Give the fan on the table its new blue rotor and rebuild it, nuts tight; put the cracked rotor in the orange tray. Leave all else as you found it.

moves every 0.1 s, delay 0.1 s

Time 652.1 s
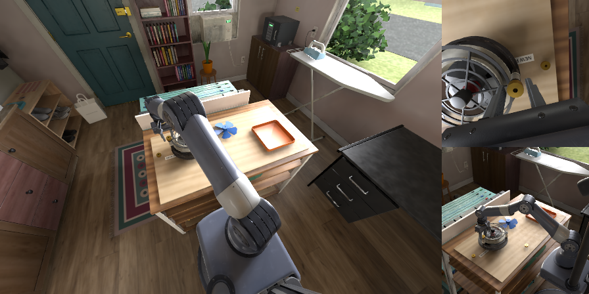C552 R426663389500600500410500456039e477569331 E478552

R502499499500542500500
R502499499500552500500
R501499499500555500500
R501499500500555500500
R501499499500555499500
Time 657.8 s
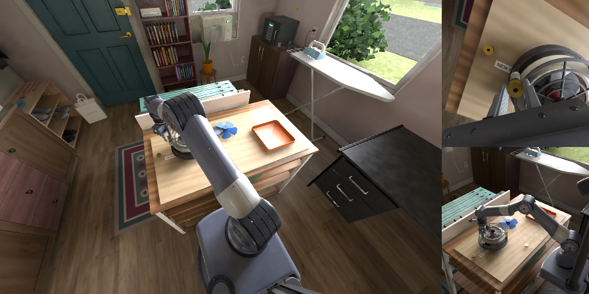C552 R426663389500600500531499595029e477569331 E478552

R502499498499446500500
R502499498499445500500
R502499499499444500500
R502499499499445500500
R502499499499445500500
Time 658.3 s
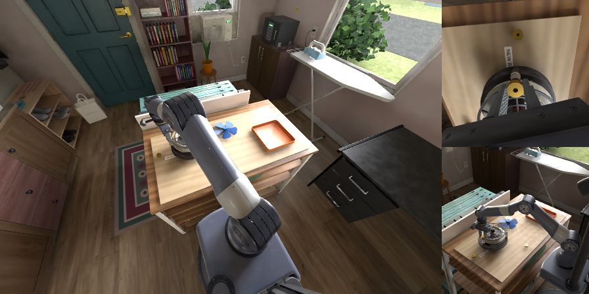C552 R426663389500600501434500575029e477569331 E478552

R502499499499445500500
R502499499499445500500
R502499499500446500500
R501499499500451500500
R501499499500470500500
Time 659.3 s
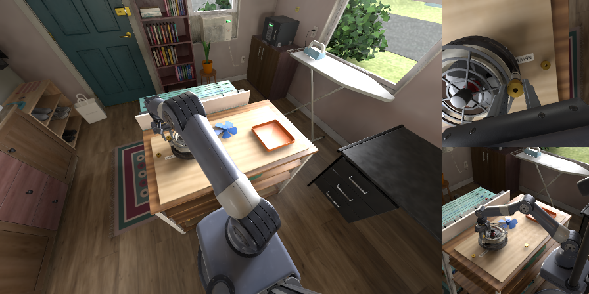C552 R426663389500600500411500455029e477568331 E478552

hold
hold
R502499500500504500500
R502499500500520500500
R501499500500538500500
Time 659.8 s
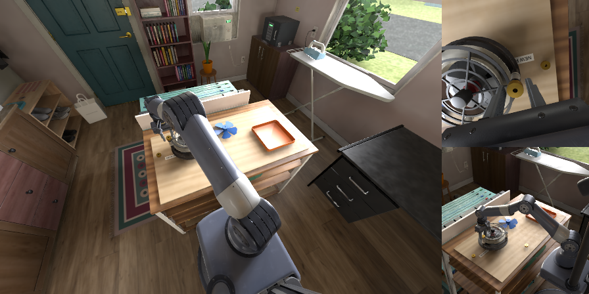C552 R426663389500600500410500457039e477568331 E478552

R501499499500547500500
R501499499500550500500
R501499499500550500500
R501499500500551500500
R501499500500550500500
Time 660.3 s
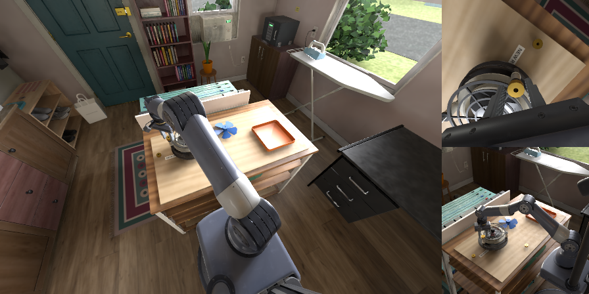C552 R426663389500600500408500539039e477568331 E478552

R501499500500550500500
R502499499500551500500
R502499499500551500500
R501499499500551500500
R501499499500550499500
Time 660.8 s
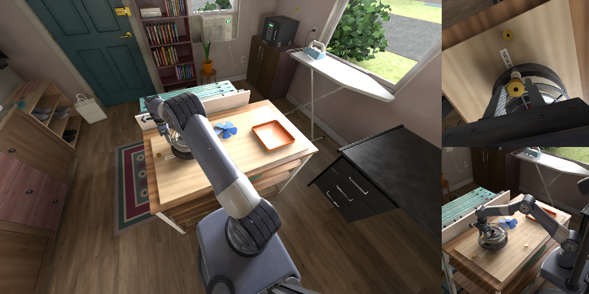C552 R426663389500600500478500598039e477568332 E478552

R501499499500550499500
R501499499500545500500
R501499499500527500500
hold
R501499500
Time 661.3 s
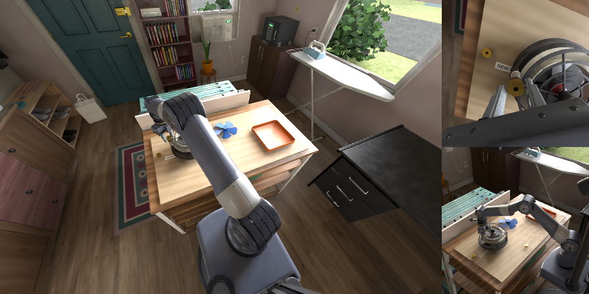C552 R426663389501600500554500584039e477569332 E478552

hold
R502499499500500501492
hold
R501499500500500500492
hold
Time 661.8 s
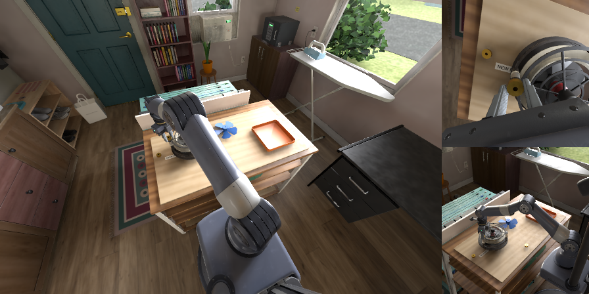C552 R426663389500600500555500583031e477568332 E478552

R500499499500500500492
hold
R500499499500497500492
R500499499500481500500
R500498499500464501500
R500498499500456501500
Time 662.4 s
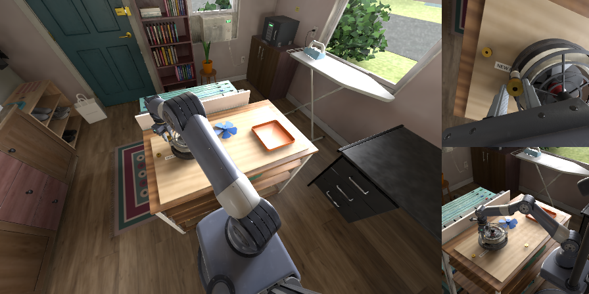C552 R426663389501600499545500589029e477569332 E478552

R500498499500453501500
R500498499500452501500
R500497498500453501500
R500497498500453501500
R500497498500451501500
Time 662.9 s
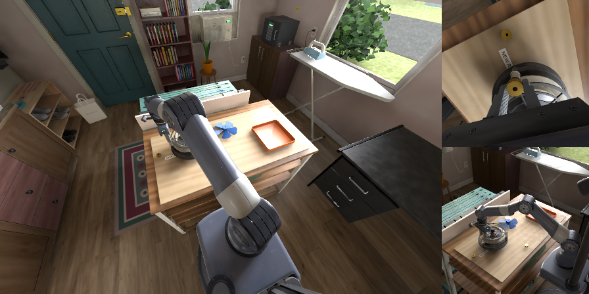C552 R426663389501600500463500593029e477569331 E478552

R500497498500453501500
R500496498499457501500
R500496497499473501500
R501497498500490501500
R501499498500498500500
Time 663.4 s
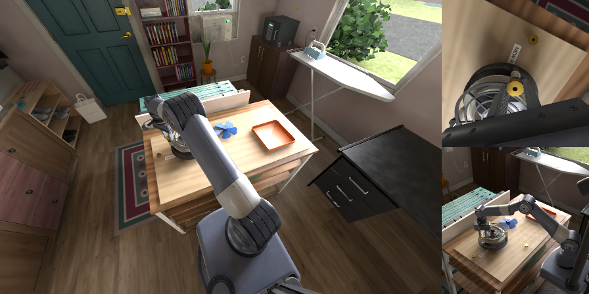C552 R426662389500600500409500542029e477568331 E478552

hold
R501498498
R501493498
R501487497
R500481497499501500500
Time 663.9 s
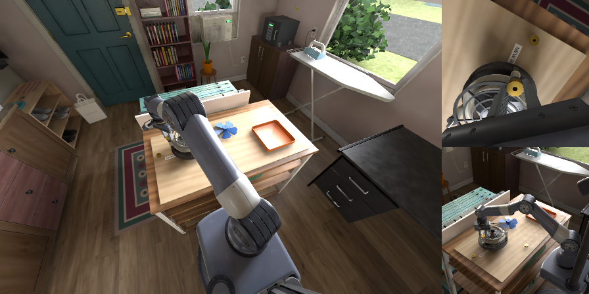C552 R426662389501600501409500541029e478568331 E478552

R499478497500505500500
R496482494500517500500
R492489489500529500500
R487496484500541500500
R485500481500548500500
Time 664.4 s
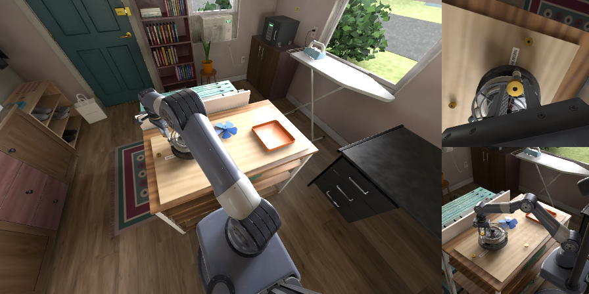C552 R424653386501600500421500562029e478565328 E478552

R484501480500552500500
R484501480500552500500
R484500480500552500500
R484501480500552500500
R486505482500547500500
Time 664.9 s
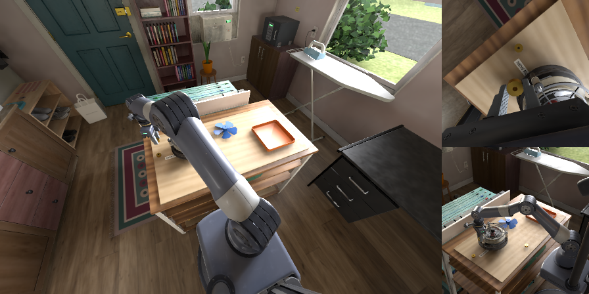C552 R415654376501600500505500600029e473564323 E478552

R489511484500541500500
R493521490500526500500
R497530495500514501500
R501537498
R502539499
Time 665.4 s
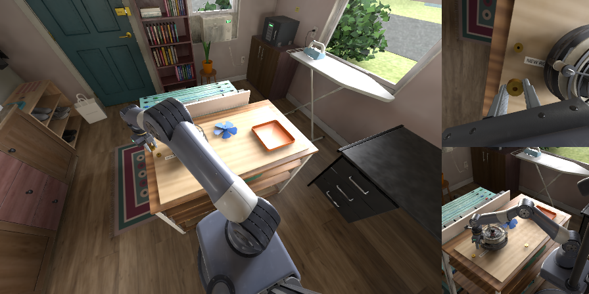C552 R409663369500600500562500579029e469568322 E478552

R501540499500500500500
R501540499
R502540499
R502537500
R501530500
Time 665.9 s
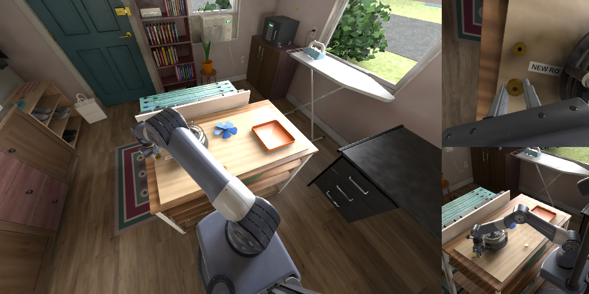C552 R409684369500600499562500578029e464579326 E478552

R501522500
R501513499
R501506499
R501501500
hold
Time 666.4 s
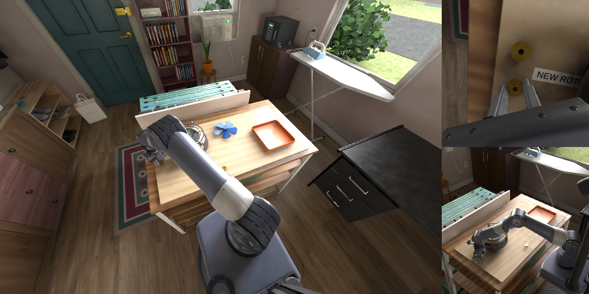C552 R409697369500600500562500578029e462586328 E478552

hold
R501501500500500500516
hold
hold
hold
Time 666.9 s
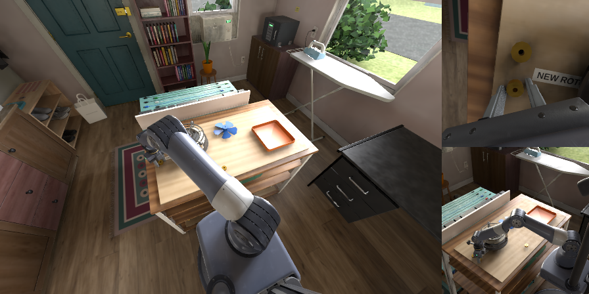C552 R409698369500600499562500578043e461587328 E478552

hold
hold
R502494499
R502485499
R501473499
R500463500
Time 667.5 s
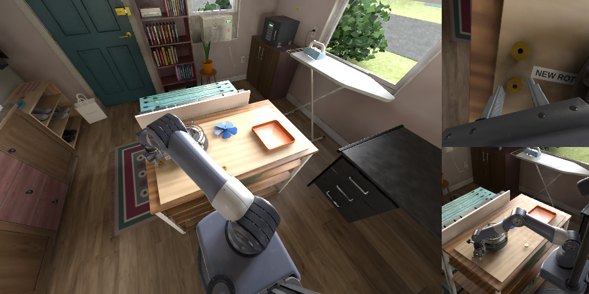C552 R410694369500600499562500578045e462584327 E478552

R500456500
R501455500
R501455500
R501454500
R504458501500501500500
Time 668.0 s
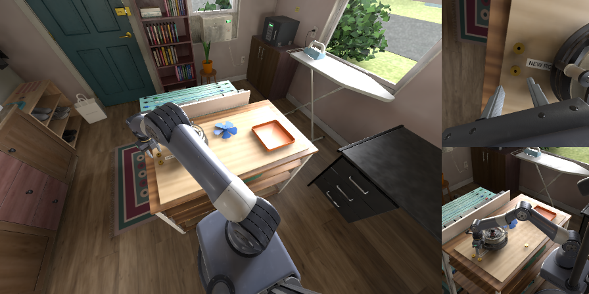C552 R409670369500600500562500578045e467572324 E478552

R509462505500502500500
R519473512500504500500
R530485520500506500500
R539493527500508500500
R543497529500510500500
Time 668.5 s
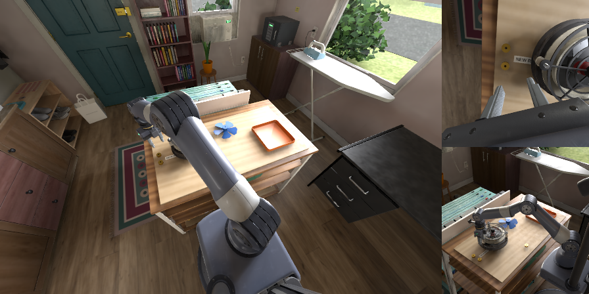C552 R419656376500600500568500573045e474563323 E478552

R545499530500510500500
R545499531500510500500
R544499530500509500500
R542499528501509499500
R535499523501508499500
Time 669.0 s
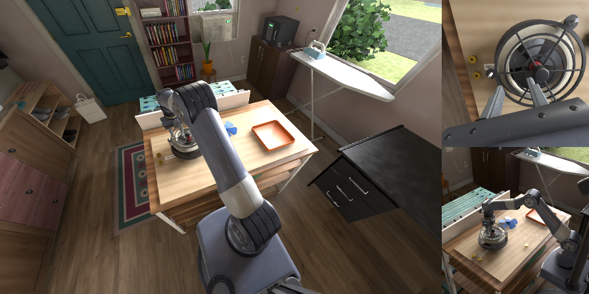C552 R442656393500600499580501559045e486561331 E478552

R524499515500505500500
R514500508500503500500
hold
R501499500
hold
hold
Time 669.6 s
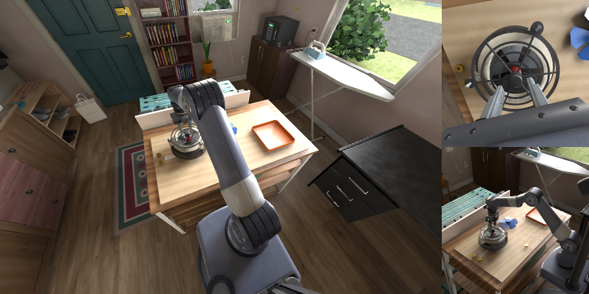C552 R451656399500600500584500554045e491561335 E478552

R501503499
R501508499
R501513499
R501515499
R501512499
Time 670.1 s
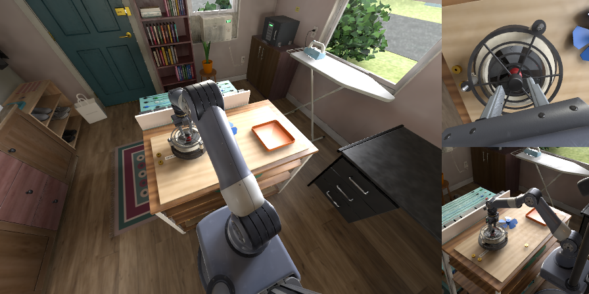C552 R451660399501600500584500554045e490562336 E478552

R501508499
R501504499
hold
hold
R501499500500500500494
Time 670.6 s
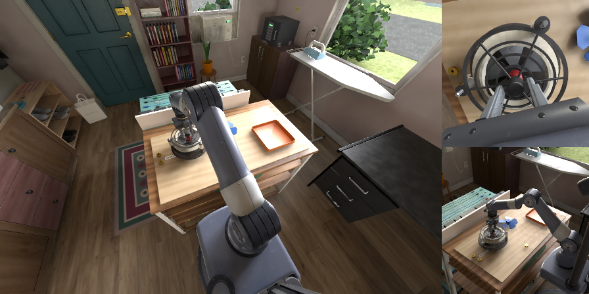C552 R451664399500600500584500554045e490564337 E478552

hold
R501499499500500500494
R501499499500500501494
R501499499500500501494
R501499500500500500494
